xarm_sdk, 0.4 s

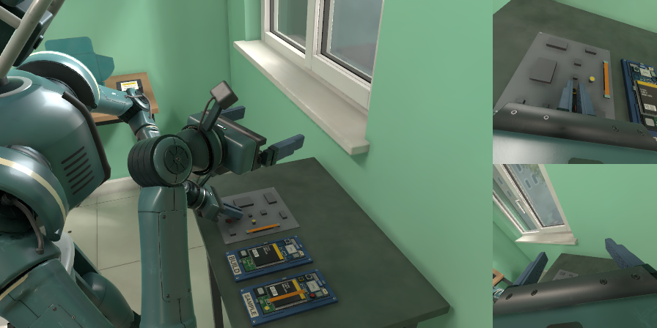R 436 -111 470, 78 60 -16, 59 -80 -12, 110. L 437 241 25, 80 9 -59, 12 -99 1, 10. Base. Camera 299 -669 757, 15 84 -53, 98 -20 -3
right.set_servo_cartesian([435.8, -110.9, 470.2, -144.5, -78.5, 1.6])
right.set_gripper_position(850)
left.set_servo_cartesian([436.9, 241.5, 25.3, 179.4, -53.7, 7.2])
left.set_gripper_position(74)
base.move(0.0, 0.0, 0.0)

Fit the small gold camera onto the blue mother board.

left.set_servo_cartesian([440.5, 235.2, 38.9, 179.4, -53.7, 7.1])
left.set_gripper_position(0)
